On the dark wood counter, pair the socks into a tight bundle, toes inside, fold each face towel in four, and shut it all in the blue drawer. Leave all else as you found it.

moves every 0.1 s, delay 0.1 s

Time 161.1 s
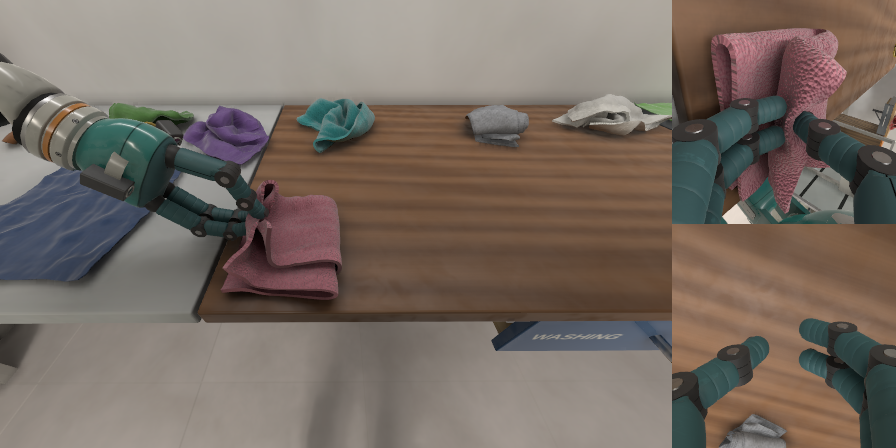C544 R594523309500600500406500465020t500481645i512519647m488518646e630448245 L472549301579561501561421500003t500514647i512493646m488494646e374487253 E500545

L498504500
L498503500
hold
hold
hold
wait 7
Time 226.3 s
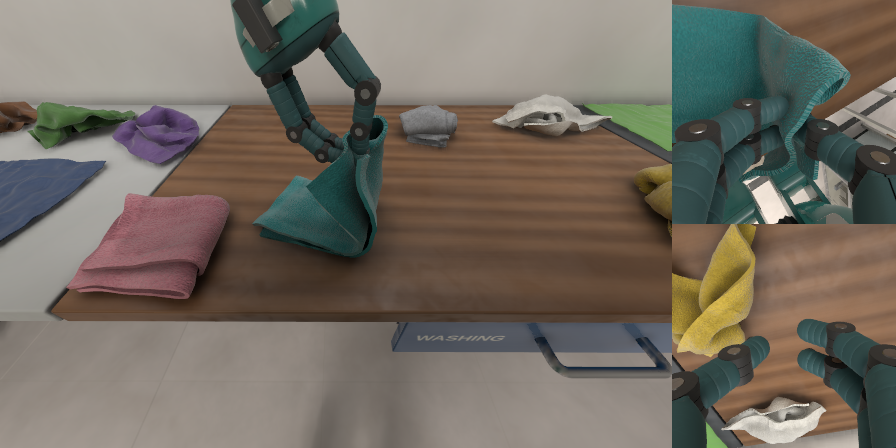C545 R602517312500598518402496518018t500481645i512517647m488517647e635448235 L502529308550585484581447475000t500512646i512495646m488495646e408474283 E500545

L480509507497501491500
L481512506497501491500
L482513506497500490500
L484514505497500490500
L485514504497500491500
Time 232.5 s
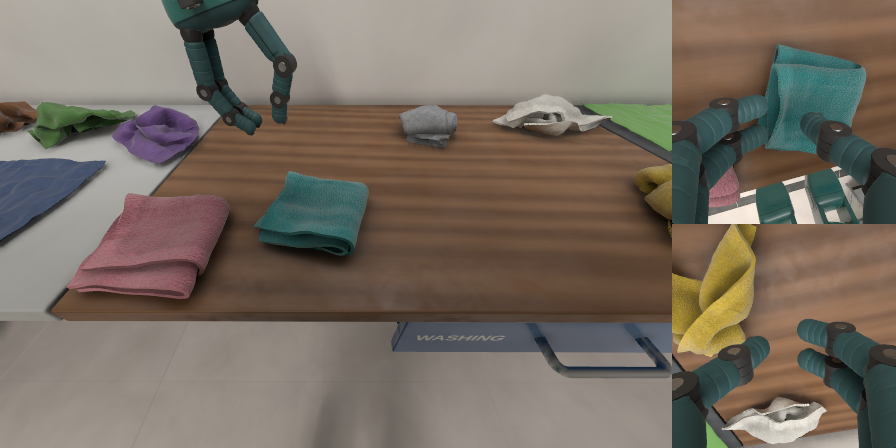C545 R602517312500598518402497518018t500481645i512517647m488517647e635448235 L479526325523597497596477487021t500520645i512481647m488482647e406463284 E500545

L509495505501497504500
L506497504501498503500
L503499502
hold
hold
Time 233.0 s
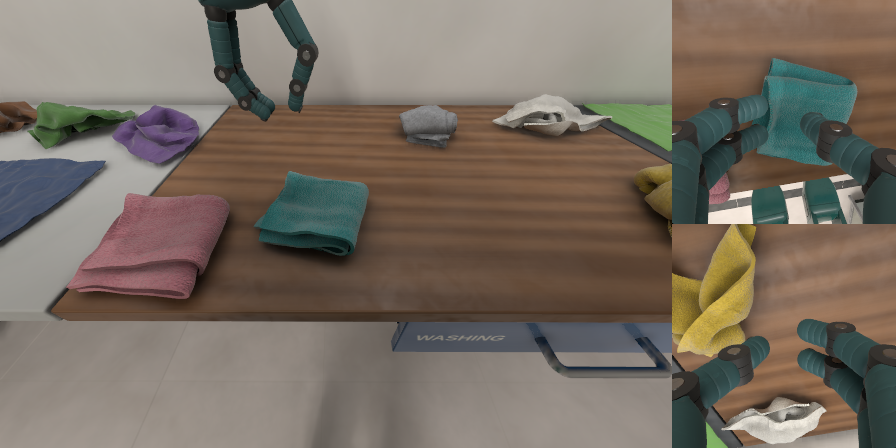C545 R602517312500598518402497518018t500481645i512517647m488517647e635448235 L482524327517599498598483491021t500520645i512481647m488482647e411461286 E500545

hold
B500498500
B500494500
B500490500
B500486500
B500482499
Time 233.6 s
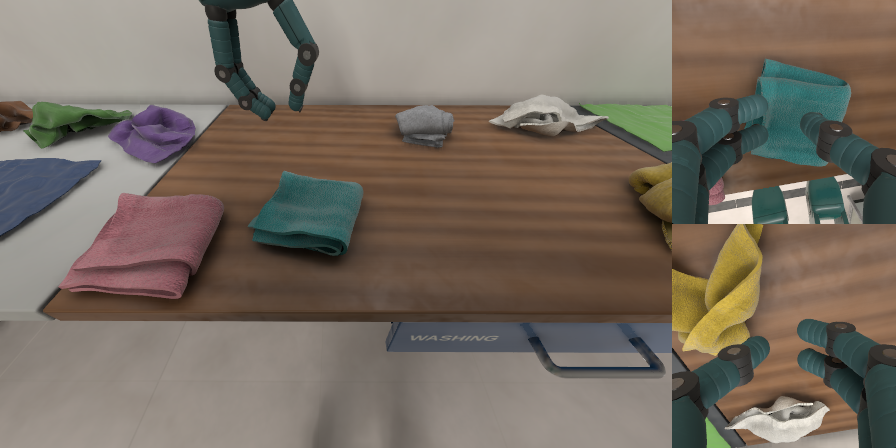C545 R603518311500598518402497518018t500481645i512517647m488517647e636450234 L483526327517598499598483491021t500520645i512481647m488482647e411463285 E500545

B500479499
B500475499
B500472500
B500470499
B500468499
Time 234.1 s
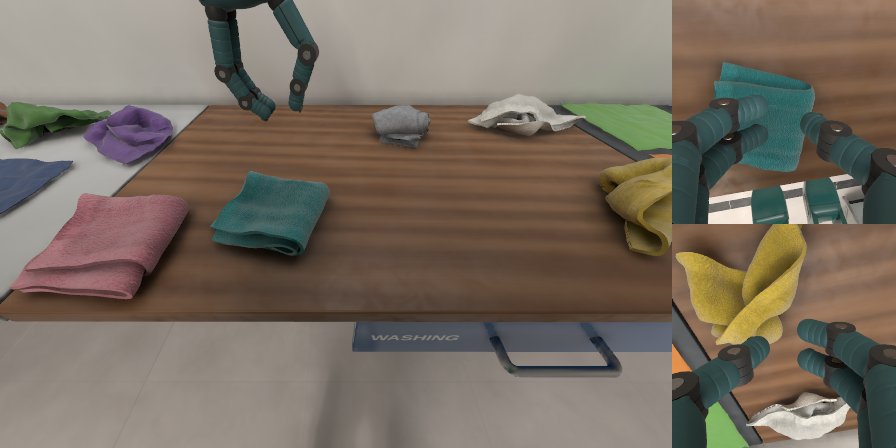C544 R603517311500598518402497518018t500481645i512517647m488517647e634449234 L483524327517598498598483490021t500520645i512481647m488482647e410462286 E500545

B499465499
B499464499
B500463499
B500462499
B500462499
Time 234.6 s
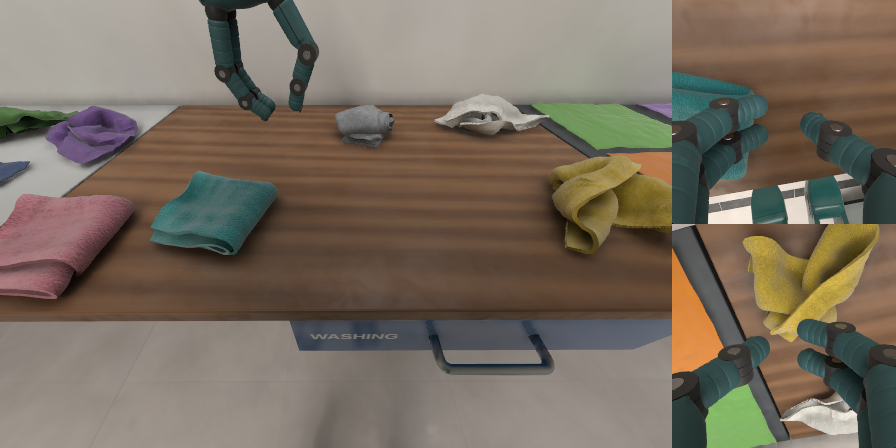C545 R605518312500598518402497518018t500481645i512517647m488517647e635450236 L485525329517598498598483490021t500520645i512481647m488482647e411463288 E500545

B500462499
B500463499
B500464499
B500466499
B500468500
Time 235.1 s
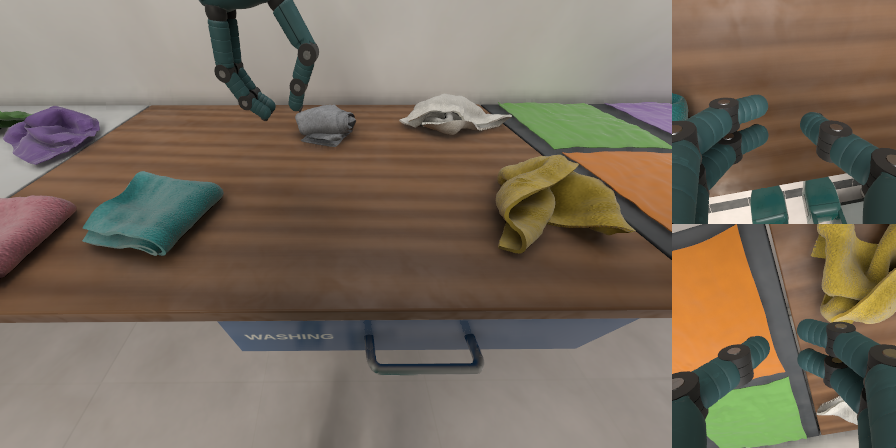C545 R606518309500598518402497518018t500481645i512517647m488517647e637450232 L486525325517599498598483490021t500520645i512481647m488482647e413463284 E500545

B499470500
B499473499
B500476499
B500479499
B500483500
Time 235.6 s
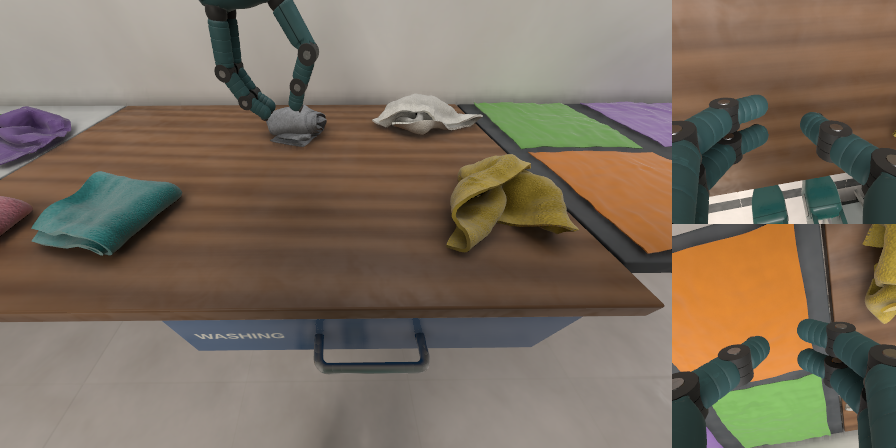C545 R604517312500598518402496517018t500481645i512517647m488517647e636449235 L484525327517599499598483491021t500520645i512481647m488482647e411462285 E500545

B500486500
B500490500
B500495500
hold
hold
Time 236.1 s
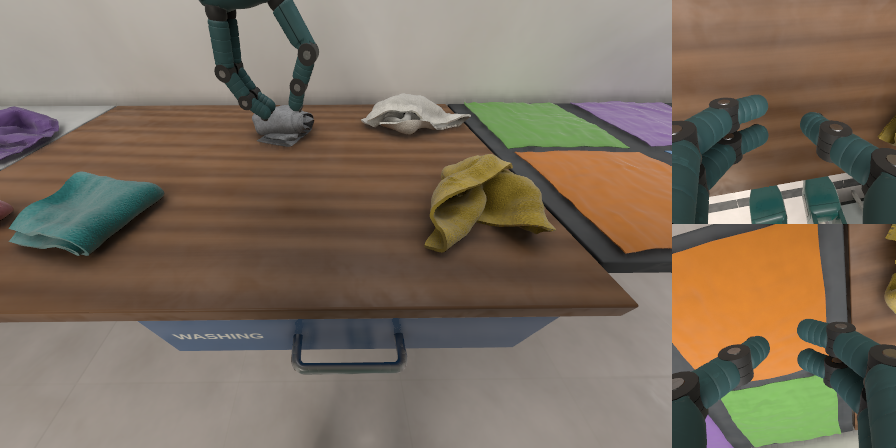C545 R598520314500598518402496518018t500481645i512517647m488517647e631451237 L478527330517599498598483490021t500520645i512481647m488482647e406465289 E500545

hold
hold
hold
R498500501500502501500t500498500i500503500m500503500 L504501497t500507500i500493500m500493500
R494500501499504502500 L509501493500501501500t500508500i500492500m500491500
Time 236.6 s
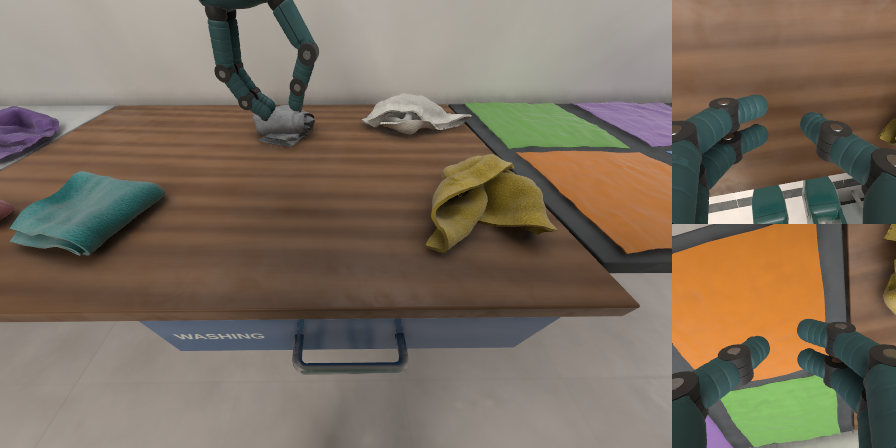C545 R598520314500598518402496519018t500481645i512517647m488517647e631451237 L478527330517599498598483490022t500520645i512481647m488482647e407465289 E500545

R491500502499506503500t500498500 L516502488500503502500m500492500
R488501503498508504500 L522502485501503503500
R485501504498511506500 L527504481501504503500
R483502505498512507500 L530505479501504504500
R483503506498513507500 L531505478501505504500
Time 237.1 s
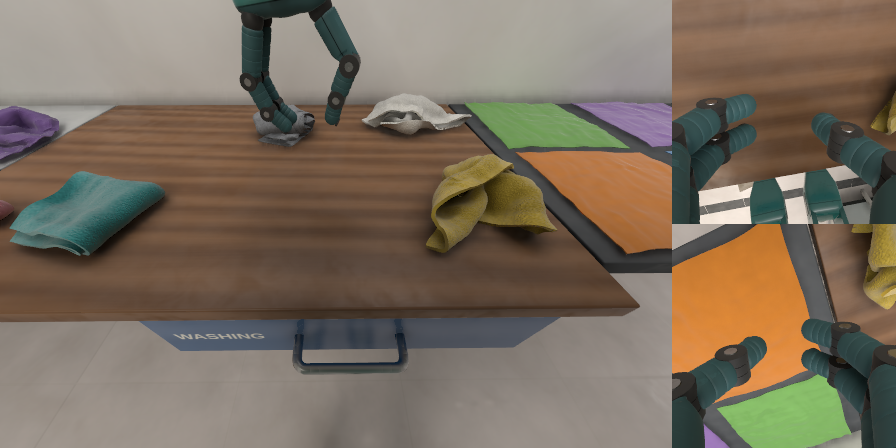C545 R592520315494599515406489534023t500479645i512520647m488520647e630453240 L489529322513599498598487484037t500528645i512473647m488473647e413465291 E500545

R483504506497513507500 L530505479501505504500
R483504505497513507500 L528506480500505504500
R483504505497513507500 L527506482500504503500
R484505506498513507500 L525507484501504503500
R483506506498513507500 L524507484501505504500
